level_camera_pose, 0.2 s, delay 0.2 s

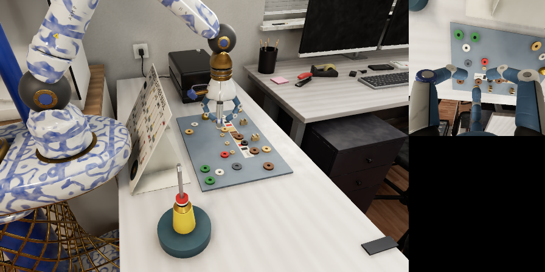R 45 426 681, 1 100 0, 11 0 99, 37, tips 0 -26 132, 23 13 132, -24 13 133. Base. Camera 607, -1 57 82, 100 1 0
R511607420501600500511500599037t500500500i500500500m500500500 B500500500

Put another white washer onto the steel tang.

R516616444501600500504500600037
